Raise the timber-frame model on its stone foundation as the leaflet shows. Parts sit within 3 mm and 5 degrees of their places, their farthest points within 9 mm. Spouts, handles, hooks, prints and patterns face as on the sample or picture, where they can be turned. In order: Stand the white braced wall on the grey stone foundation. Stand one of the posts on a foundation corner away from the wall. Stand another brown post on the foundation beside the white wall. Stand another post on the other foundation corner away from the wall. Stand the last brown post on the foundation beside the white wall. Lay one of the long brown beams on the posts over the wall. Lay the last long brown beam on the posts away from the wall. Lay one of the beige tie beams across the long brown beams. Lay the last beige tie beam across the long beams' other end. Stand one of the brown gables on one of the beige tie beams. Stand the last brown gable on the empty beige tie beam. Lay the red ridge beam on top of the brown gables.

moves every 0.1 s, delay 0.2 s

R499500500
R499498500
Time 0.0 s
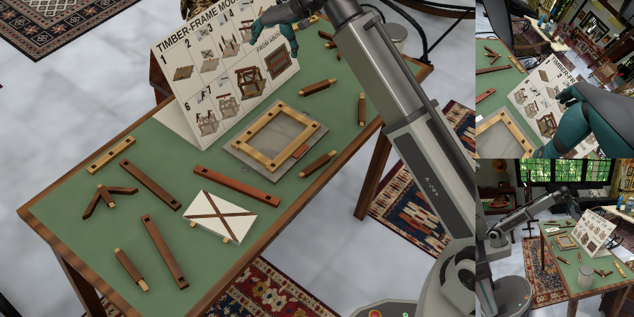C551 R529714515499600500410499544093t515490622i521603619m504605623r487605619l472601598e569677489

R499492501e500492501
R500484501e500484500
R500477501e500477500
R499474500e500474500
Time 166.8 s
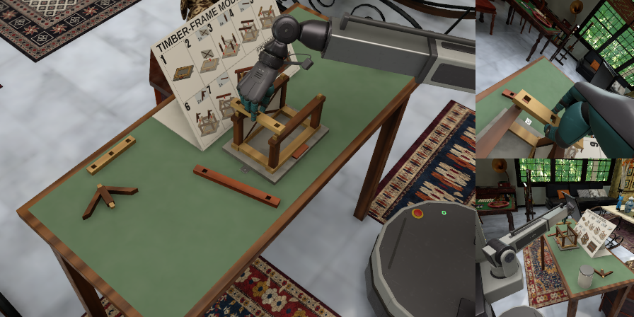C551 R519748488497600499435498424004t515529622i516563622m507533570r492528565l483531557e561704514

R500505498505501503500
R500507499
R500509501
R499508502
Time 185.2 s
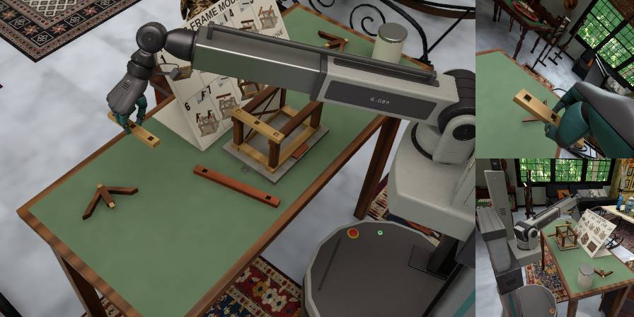C551 R444742473499600497435497424003t515531621i515565622m507533570r492528564l483531556e481700493

R499502499t501508498r500501499 B470462501
B466457501
B464455500
B461452500
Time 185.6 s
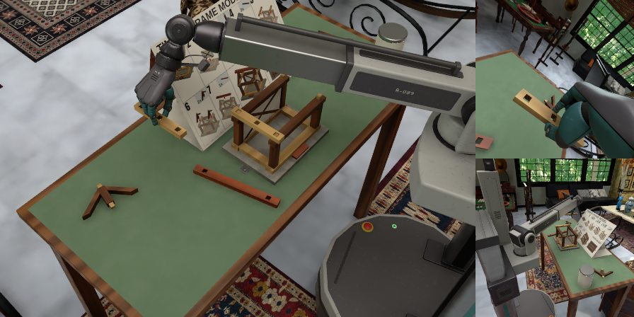C551 R465742483499600497435497424003t515531621i515565622m507533570r492529564l483531556e499700501

B460450501
B458448501
B458449500
B458448500
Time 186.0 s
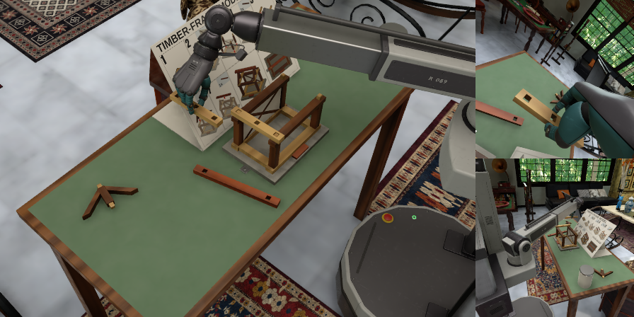C551 R484745491499600497435498424003t515531621i515565622m507533570r492529564l483531556e524700513

B457446500
B457446499
B459448500
B463452501
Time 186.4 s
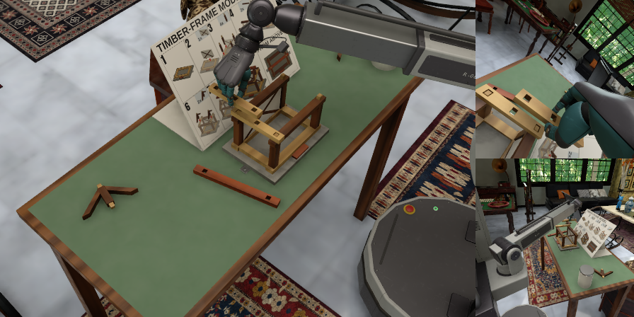C551 R512742503498600497435497424003t515531621i515565622m507533570r492529564l483531556e552699531

B465456502
B468457505
B470463501
B473468499
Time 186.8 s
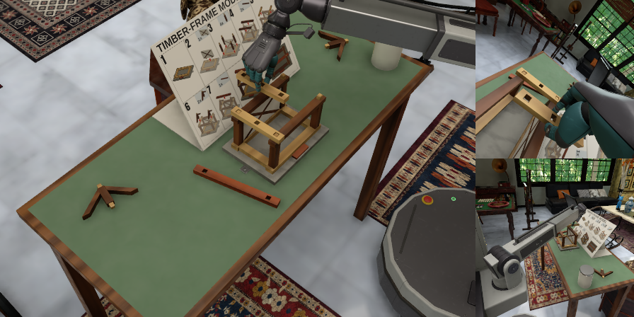C551 R531744515499600497435497424003t515531621i515565622m507533570r492529564l483531556e576697540

B478474499
B482479499
B487484500
B491489500
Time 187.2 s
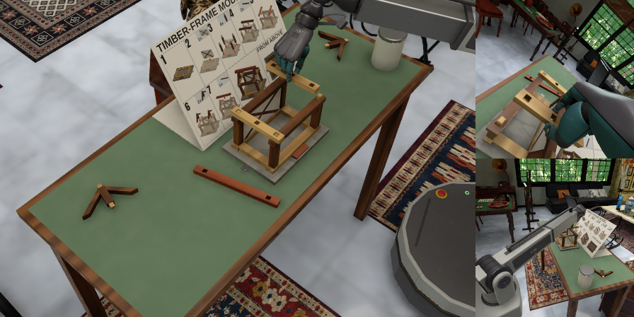C551 R546743521499600497435497424003t515531621i515565622m507533570r492529564l483531556e590697546

hold
hold
hold
hold
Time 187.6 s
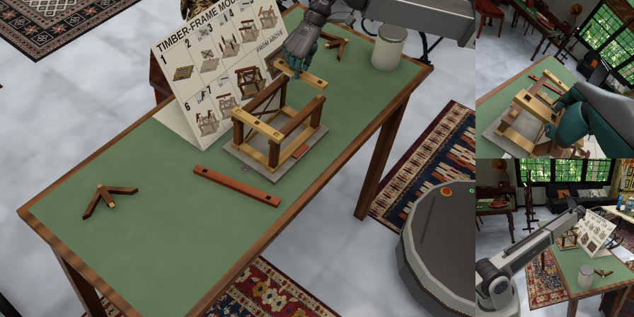C551 R549743522499600497435497424003t515531621i515565622m507533570r492529564l483531556e594697547

hold
R507505505502500500500
R510511509503501500500
R509512508
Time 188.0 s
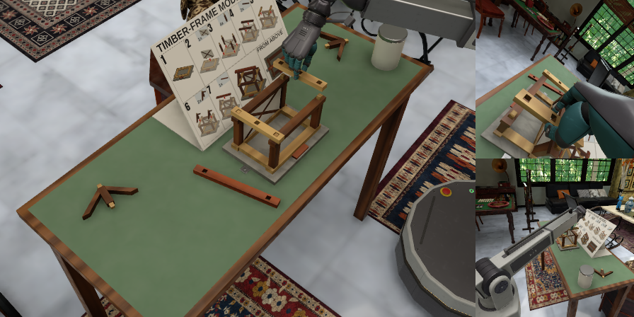C551 R550744524499600499435498424003t515531621i515565622m507533570r492529564l483531556e595698547

R504509504
R501506501
R501504500
hold
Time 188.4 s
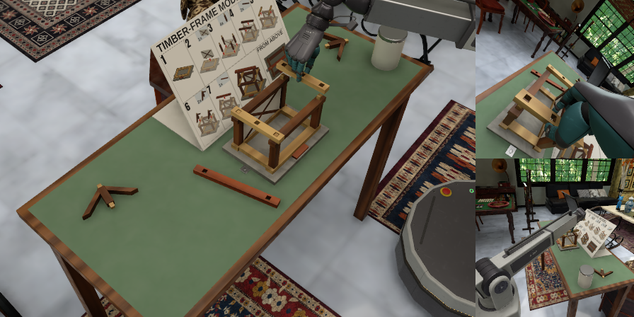C551 R552748525499600500434499424003t515531621i515565622m507533570r492529564l483531556e597701548

hold
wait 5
R503499502
R504498502
hold
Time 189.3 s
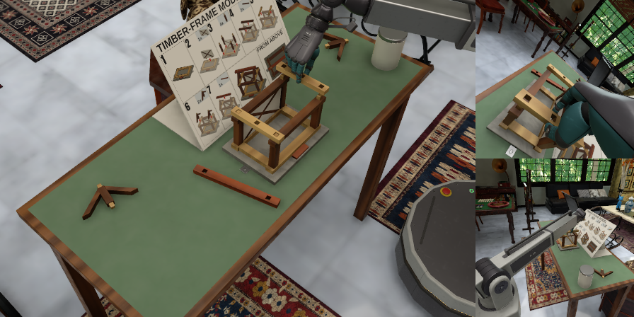C551 R552748525499600500435499424003t515531621i515565622m507533570r492529564l483531556e597701548

R502499501
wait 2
R501503501
R501506500499500501500
R500508499
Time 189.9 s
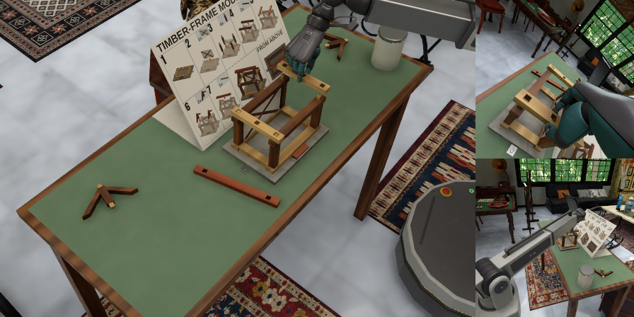C551 R552748525499600500435499424003t515531621i515565622m507533570r492529564l483531556e597701548

R500508500499501501500
R500507500
R501505501
R502505501
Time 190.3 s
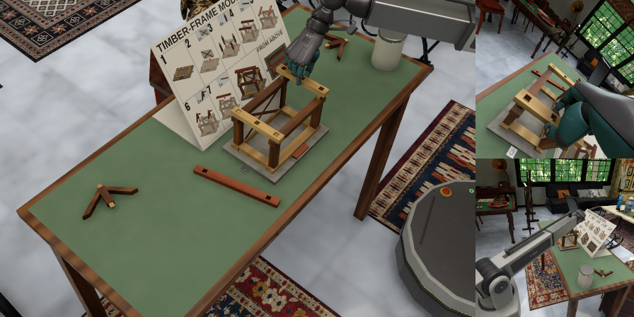C551 R552751525498600498434497425003t515531621i515565622m507533570r492529564l483531556e597704548

R502505501
hold
Rt500507498i501490498
hold
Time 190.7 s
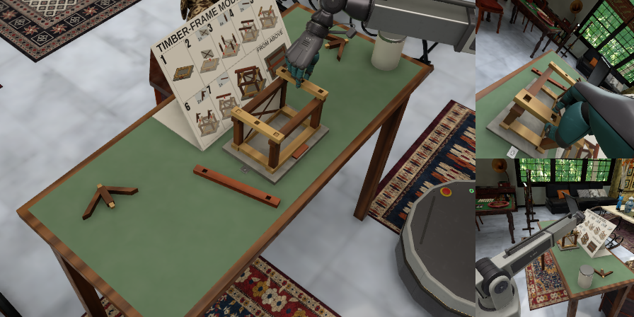C551 R552753525498600498434497425003t515531621i515565622m507533570r492529564l483531556e597706548

hold
R501503501t502519493i504479493m500500502l501500502
R501505501t505534484i507464484m500500503r500501500l501500503
R501507501501500500500t506541477i509457477m500500501r500500499l501500502
R502507501t506541476l501500501
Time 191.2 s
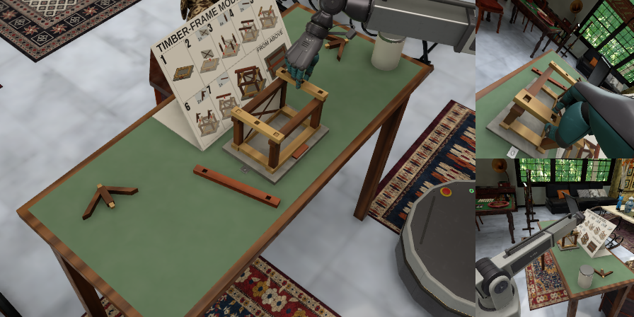C551 R552754525498600498434497425002t515531621i516563622m507533571r492529565l483531557e597707548

R501506501t506541476m500500498l501500500
R501505501i509457477
hold
hold
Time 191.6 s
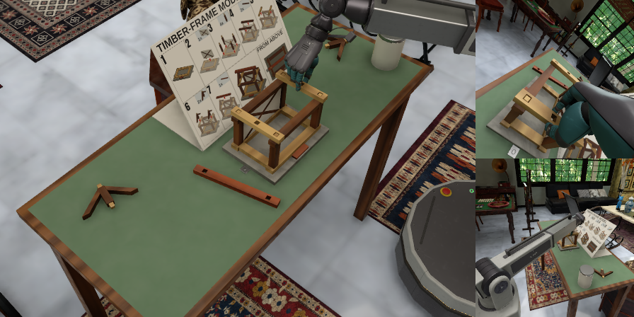C551 R552756525498600499434498425001t515532621i516564622m507533570r492529565l483531557e597708548

R501503501500500499500
hold
R501501501
R501500501
hold
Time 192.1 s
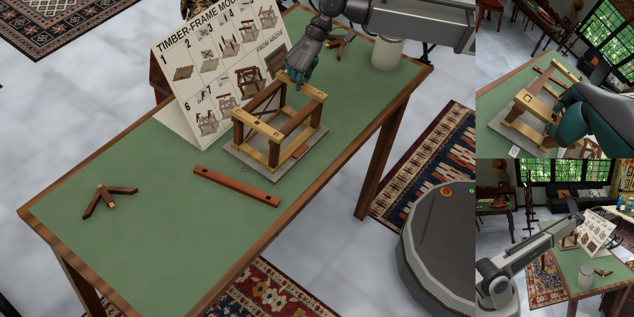C551 R552756525498600499434498425001t515532621i516564622m507533570r492529565l483531557e597708548

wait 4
R501501501t503522491i504476492r500500499
Rt500499500i500499500r500500499l500500499
Ri500501500r499500500l499500500
Ri500501500r499500500l500500501
R501500501t500500499r500500501l500500501
R501499501i500501500r501500500
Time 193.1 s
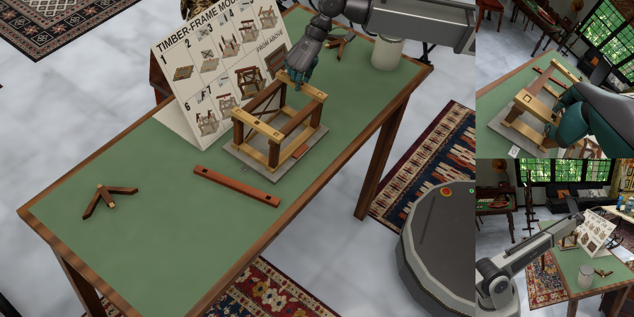C551 R552756525499600499434499425005t515530621i515566622m507533570r492529565l482531557e597708548

R502498501t500496499i500505500m500500501l501500501
R502497501t500489500i500512500m500502505r500501504l501500505
R502493502t500489501m500502510r499501506l500499507
R502489503500499501500t500493501m500501507l500500506
R504483509501497502500i499502501m499502510r499500503l500500506
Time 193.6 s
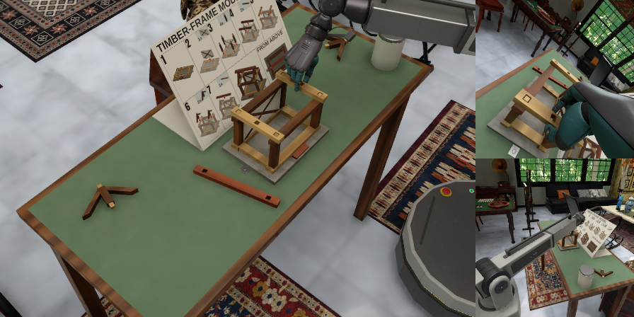C551 R552755525499600499434499425015t515524621i515574623m507533573r493529567l483531559e597707548

R507478516502495504500i499499500m499502507r499501503l500500505
R511477527504492506500i500498500m500501503r500501503
R515479536505488508500i500497500m500501503r500501503l500501502
R518484544506486509500r500501503l500501502
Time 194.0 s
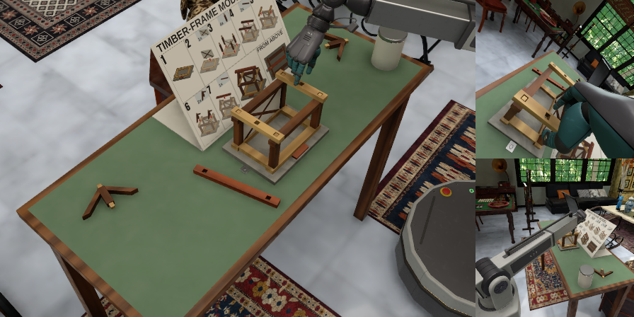C551 R553747529494600501438497422023t515519622i515578623m506535584r491530574l482530566e600700553

R519490548506485510500l500501502
R520495549507484509500m500501502r500500502l500501502
R521499549507484509500l500501502
R522504550506483508500l500501502
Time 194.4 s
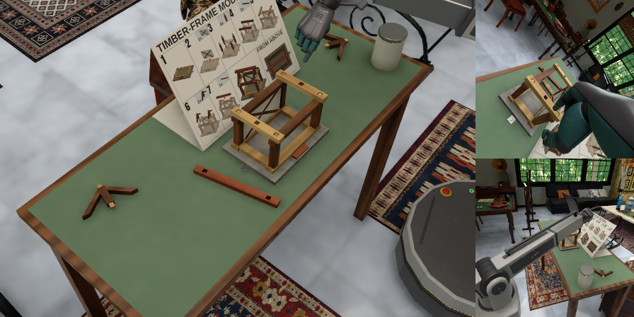C551 R560741548480598507455498411022t515519622i515576623m506536586r492531577l482531568e608696569

R522508550505483507500
R523512550504482507500
R524516549504482507500
R525520550503483508500
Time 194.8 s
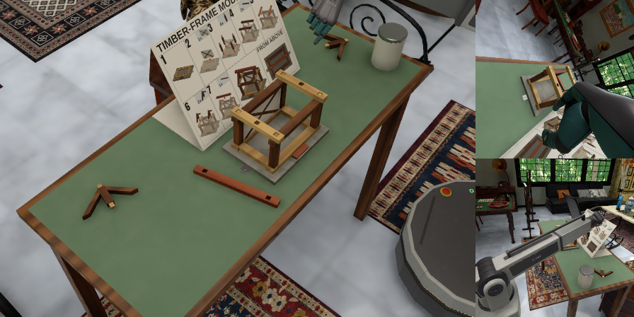C551 R568743568466594509478502402022t515519622i515576623m506537587r492531578l482532570e615699587

R524523548502484508500
R525528547501484508500
R525531546500484508500
R525534544499485508500
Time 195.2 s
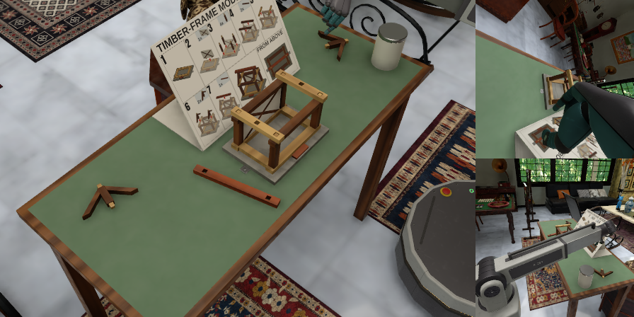C551 R577751587454589503502504400022t515519622i515576623m506537587r492531578l482532570e623709606

R524536541498486509500
R523538538497487508500
R521538534497489508500
R517536529497491506500
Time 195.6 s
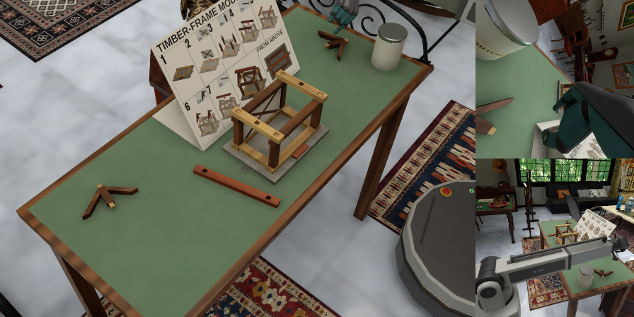C551 R588767606443581488525503403022t515519622i515576623m506537587r492531578l482532570e630724625

R514530521497494505500
R509522514498496503500
R506512508499498501500
R503505504
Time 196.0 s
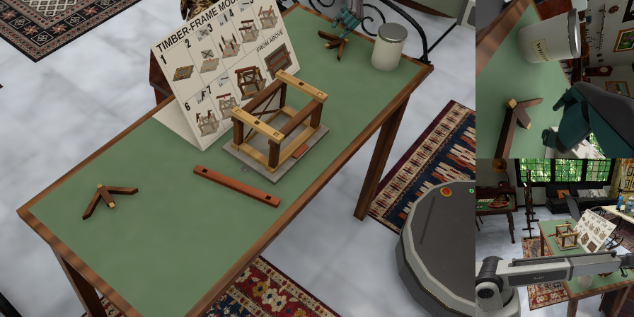C551 R593779615438575478534502406022t515519622i515576623m506537587r492531578l482532570e634737636

R502502501500500500500
hold
hold
R501500501 B499499500
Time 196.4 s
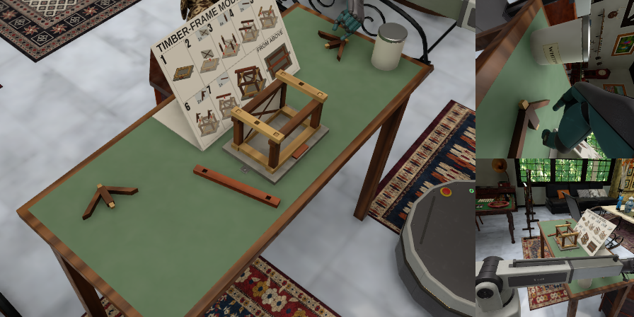C551 R594781616438575478535501406022t515519622i515576623m506537587r492531578l482532570e634739637

B495493500
B488484500
B484478500
B486481500
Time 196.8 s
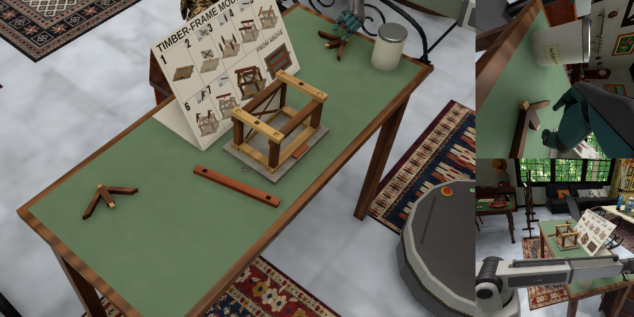C551 R597781618438575478535501406022t515519622i515576623m506537587r492531578l482532570e637739639

hold
hold
hold
hold
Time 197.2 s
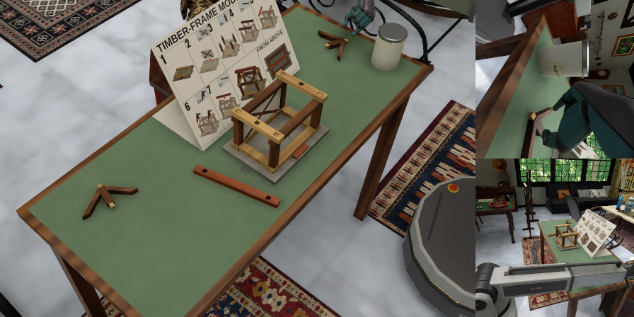C551 R602781621438575478535501406022t515519622i515576623m506537587r492531578l482532570e642739642

hold
hold
hold
hold
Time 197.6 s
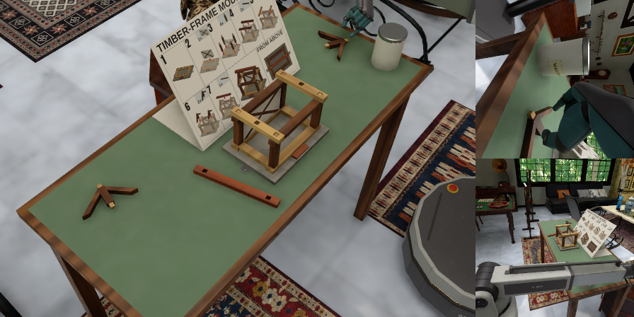C551 R602781621438575478535501406022t515519622i515576623m506537587r492531578l482532570e643739642

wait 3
R502506501t500503500i500495500
R502512501500499499500t500504500i500493500
R501518501t500504500i500492500
R500521501500499499500t500504500i500493499
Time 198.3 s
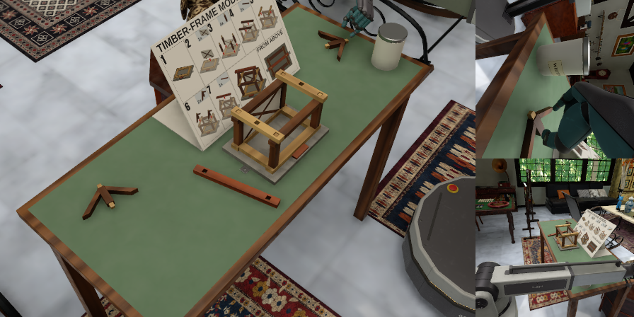C551 R603782621438575478535501406020t515520622i515573623m506537587r492531578l482532570e642741642

R501520501t500504500i500493499
R501516501t500504500
R502511500t500504500i500499500
R501507500t500504500
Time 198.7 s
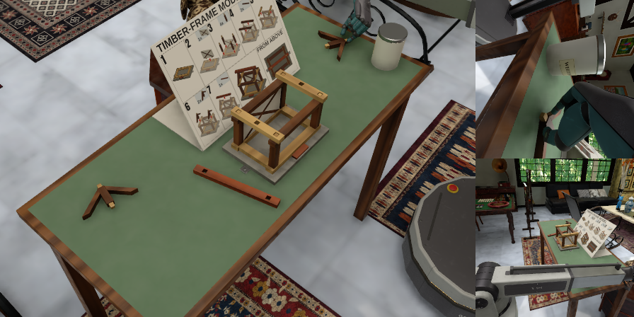C551 R602790621439576477536501407011t515525622i515564622m506537587r492531578l482532570e641747642

R501503501t500504500
Rt500505500i500499500
Rt500505500
Rt500505500i500498500
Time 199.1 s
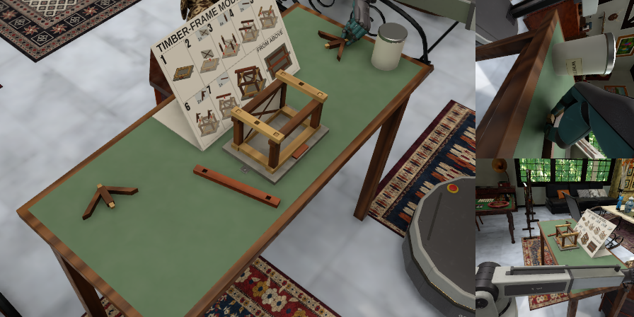C551 R602792621439576477536501407006t515529622i515564622m506537587r492531578l482532570e641749642

Rt500504500i501496499
Rt500504500i501495499
Rt500504500
Rt500502499i499503501
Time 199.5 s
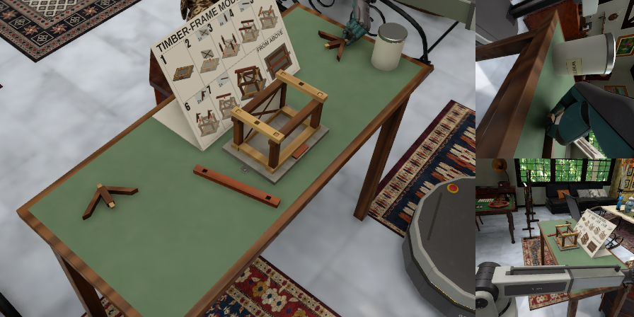C551 R602792621439576477536501407000t515534622i516561622m506537587r492531578l482532570e641749642

Rt501505498i500499500m500498496r500499496l501500498
Rt500503498i499500500l502499496
Rt500505498i500496499m500498496r500499496
Rt500505499i501495499m500498496r500499496l501499496
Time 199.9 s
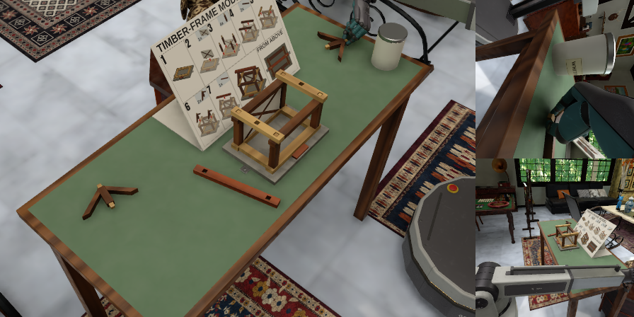C551 R602792621439576477536501407000t516537621i516562622m506536585r492531577l482532569e641749642

Rm500498496r500499496
Rm500499496r500499496l501500497
Rm500499497r500499496
Rm500500497r500500497
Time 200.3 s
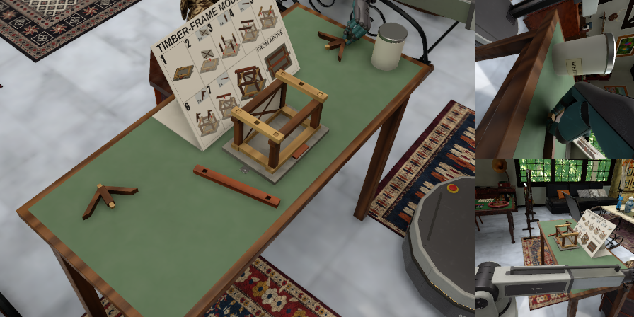C551 R602792621439576477536501407000t515538622i516561622m506533579r492529572l483531563e641749642

Rr500500497
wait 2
R500495500500500499500t500503499i500497499
R499488499501500497500r499500499
R496480498501500496500m500500501l500500501
R493475497502500495500
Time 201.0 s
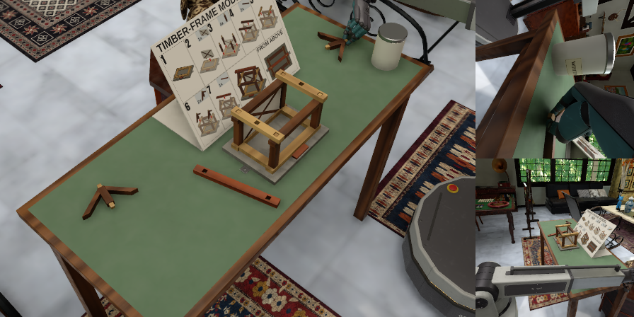C551 R602790621441577478536501407000t515538622i516562622m506533577r492529570l483531562e640746642

R487473496502500494500t500502499i500497500r500501500l500500502
R483473494502500494500i500498500m500500501
R481475493502500494500t500501500m500501502r500501501l501501503
R482477493502500495500i500499500m500501503r500500501
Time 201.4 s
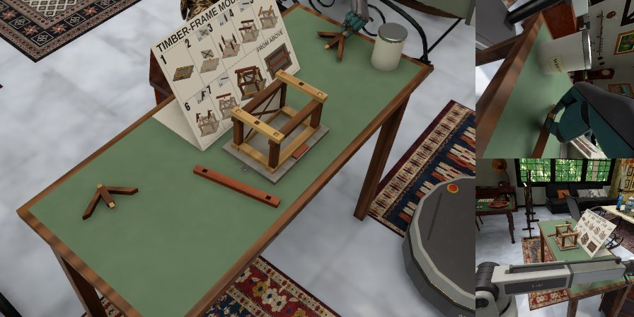C551 R598781619447582480536500407000t515538622i516562622m506533578r492530570l482531563e633735640

R485479494502500496500r500500502l501501503
R490482496t501503499m500501502
R495486498i500498500
R499492500m500500502l500500502
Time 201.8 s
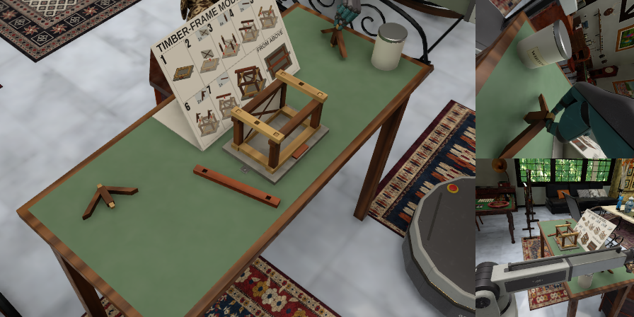C551 R591771617453586482536501407000t515537622i516562622m506534581r492530573l483531565e624725637

R501496501r499500500
R502499501t500502500m500500501
hold
hold
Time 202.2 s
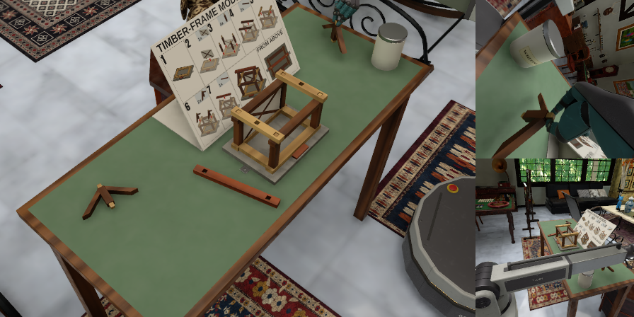C551 R590768616452586482536501407000t516537622i516562622m506535583r491530574l482531567e624723637

hold
R500495497502501497500t500504498i500497499m500500501l501501501
R498489493503503494500t500509496i501492498m500500499r500500498l501500500
R496483488505506492500t501513495i502488497m500498496r500499496l501500497
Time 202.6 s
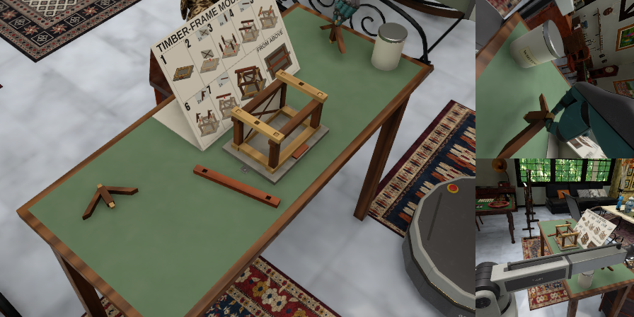C551 R590768616454587483536501407000t516537622i516562622m506535583r491530574l482531567e623723636

R494481484507509490500l502500496
R492478480508511489500t501511496m500499496r500499496l502500496
R492477479509512489500m500499496r500499496l501500496
R492478480509513490500m500499496r500499496l501500496
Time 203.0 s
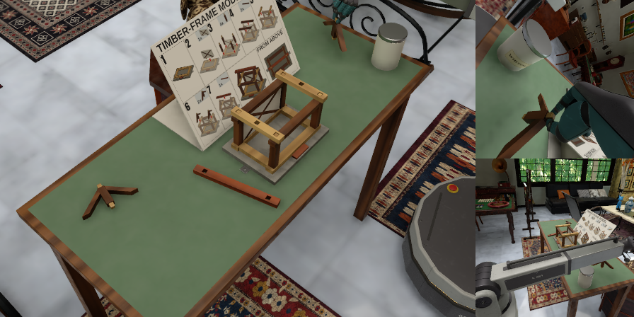C551 R588761611463593494527504404000t515539622i516561622m506533580r491530572l483531563e619712626

R493481480509514492500m501499496r500499496
R494483481509515495500m501499496r500500496l500500497
R495485482509516499500m500499496r500500496l500500498
R495486482509517502500
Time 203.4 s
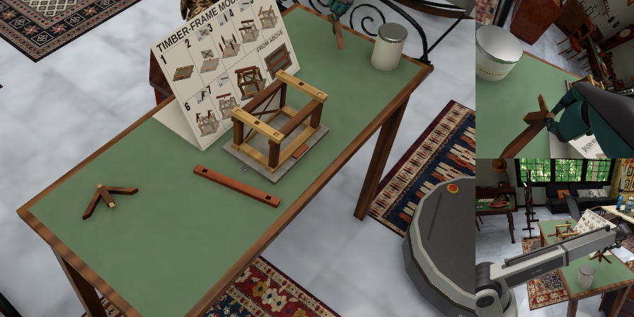C551 R584752602478596514507516402000t515539622i516561622m507533575r492528567l483531558e615702612

R495487483508517503500m500500497r500500497
R494487482508517504500
R494487482507518504500t501508497i501493498m500501498l501500500
R494486481506518504500t501507498i501494499m500501500r500501499l501500501
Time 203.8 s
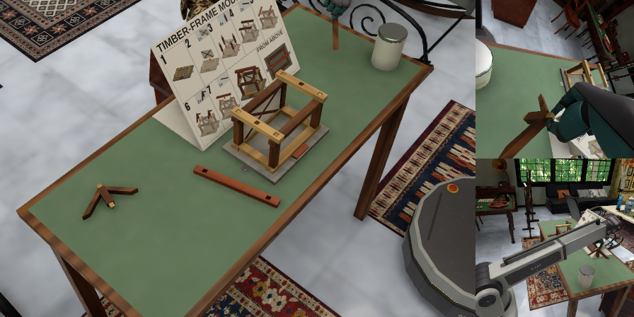C551 R581746596481594529485526405000t515539622i516561622m507532572r492528565l483531557e619695598

R494486480506518504500t501505498i500495499m500500501l501500502
R493486479505518503500m500500503r500501501l501500504
R492485478504518502500i501493499m500500503
R491485477502519501500t501508497i501493498
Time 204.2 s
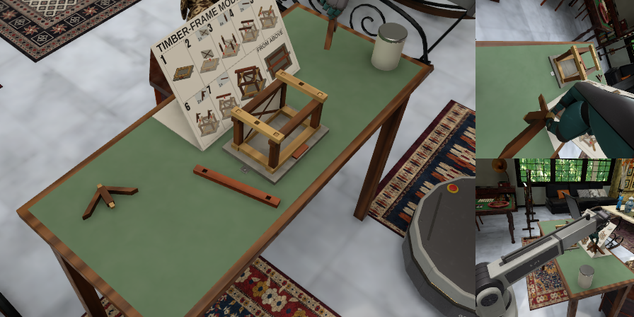C551 R578741588486589542459533415000t516538622i516561622m507533571r492529565l483531557e621690583

R490486477502519500500t501510496i501492498m500500499r500500498l500500501
R490486477501519498500t501511496i501491498m500500498r500500497l500500499
R490487477501519496500t501512496i502490498m500500497r500500496
R491489478500518495500i502488497l501500499
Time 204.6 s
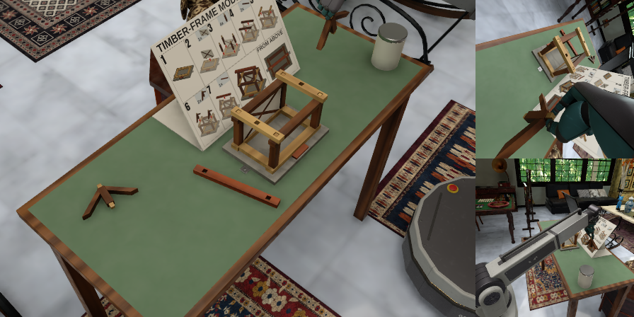C551 R574734578498588548438536430000t516538622i516561622m507533573r492529567l483531559e617685570

R491490480500518493500m500500498
R491490481501517492500t501512495i501489497l501500500
R491491482501517491500
R492492482502517492500t501508497i501493499
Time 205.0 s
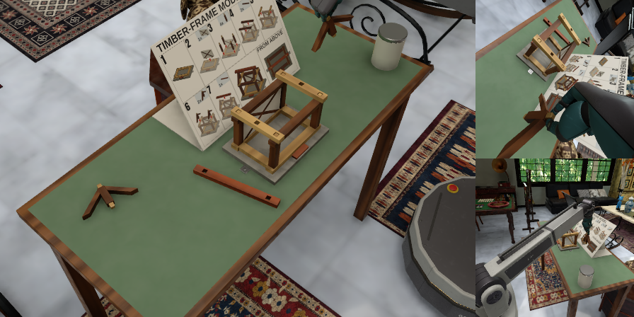C551 R570730569518587546425542449000t516539622i516561622m507533571r492529564l483531557e607679560

R492493482503518493500t501506498i501494499m500500501l501500501
R492494482503518496500t500504498i501495499m500500503r499500500l501500503
R492494482504518499500t500506498i501494499m500500504r499500501
R493494482505518502500t500508497i501493498m500500502
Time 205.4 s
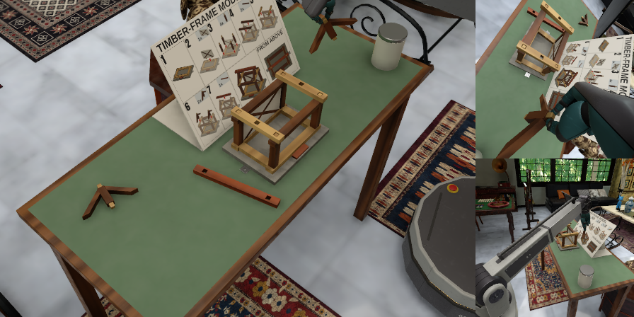C551 R567726560540582541419552473000t516538622i516561622m507533571r492529564l483531557e596676551

R494495481506517505500t501510496i501492498r500500498l500500501
R494496481506517507500t501510496i501490498m500500498
R493496481505517508500t501511495i501489497m500500497l500500499
R493496481505517509500i502488497
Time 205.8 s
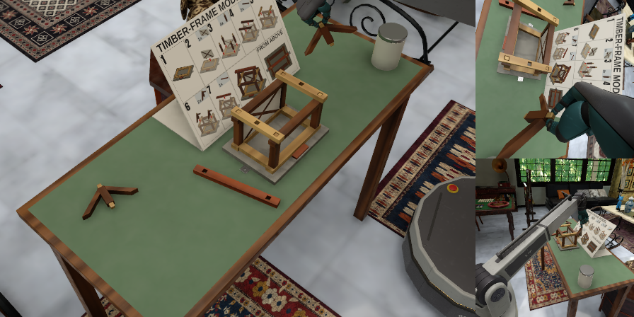C551 R564724552545582536413550495000t516539622i516561622m507533573r492529566l483531559e593675539

R494496481505516509500t501511496
R494497480505516510500r499500498
R494498481505516511500
R494499481505515511500
